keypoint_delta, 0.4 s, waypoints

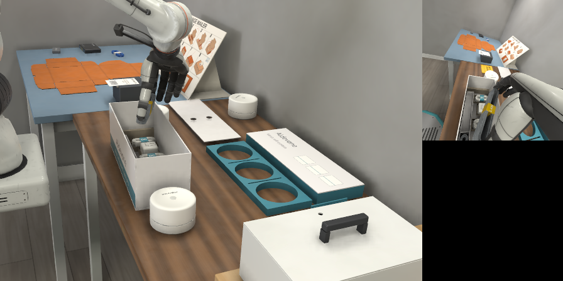R -149 462 1267, -22 97 0, 10 2 100, 136, tips 22 -19 171, 30 154 173, 6 152 175, -18 149 172, -39 144 147. Base. Camera 655, 2 41 91, 100 -5 0

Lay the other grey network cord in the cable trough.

R467503554544498484440497477t500503500i500495502m500500500r500501500l499503498 B500500500
